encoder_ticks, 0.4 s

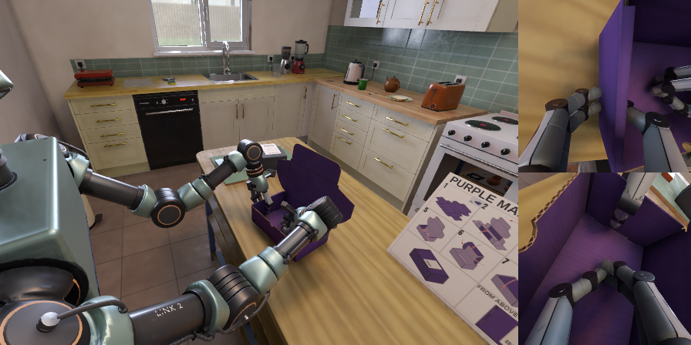R joints 47 -11 56 34 -92 -19, 649 22 871, 7 67 -74, 84 36 41, 0, tips 0 -6 144, 12 2 146, -12 7 146. L joints 43 -8 75 9 -109 99, 633 122 878, 13 -25 -96, -1 -97 25, 7, tips 0 14 143, 12 -11 146, -12 -11 145. Torso joints 644. Base. Camera 193 -442 1473, 50 69 -52, 82 -57 3
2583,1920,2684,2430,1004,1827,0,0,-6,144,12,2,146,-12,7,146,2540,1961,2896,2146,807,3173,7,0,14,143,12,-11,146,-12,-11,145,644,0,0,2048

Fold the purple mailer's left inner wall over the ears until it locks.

2583,1921,2664,2428,1007,1826,0,0,-5,144,12,2,145,-12,2,146,2519,2001,2929,2257,827,3177,0,0,-3,135,12,9,138,-12,7,138,644,0,0,2048
